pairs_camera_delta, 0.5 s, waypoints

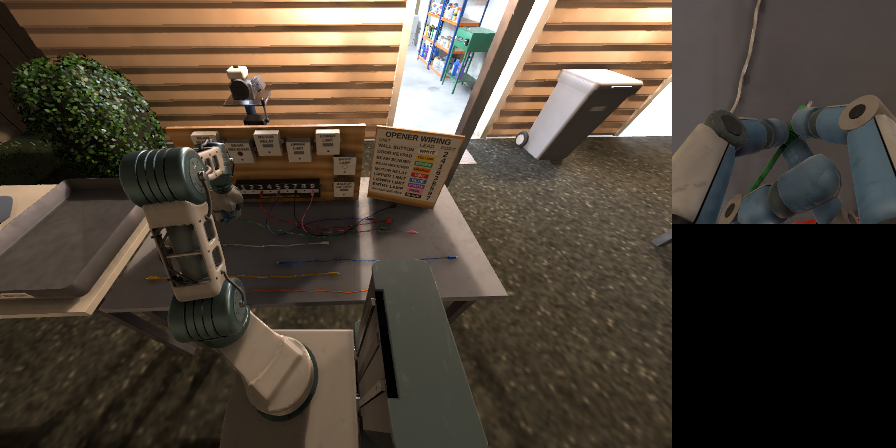R -395 -24 843, -20 58 79, 43 -67 60, 2, tips 0 -9 157, 21 0 157, 0 12 156, 24 0 99. Base. Head -90 48. Camera 726, 0 -67 -74

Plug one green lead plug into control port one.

position x=-3 y=-36 z=+1 rotation rx=+9.9 ry=+10.0 rz=+29.2 grip=-2 thumb thumb_x=+0 thumb_y=+5 thumb_z=-3 index index_x=-2 index_y=+0 index_z=-1 middle middle_x=+0 middle_y=-6 middle_z=-3 ring ring_x=+0 ring_y=+0 ring_z=+0 | base forward=+0 left=+0 turn_left=+0.0 | head pan=+0.1 tilt=+0.0
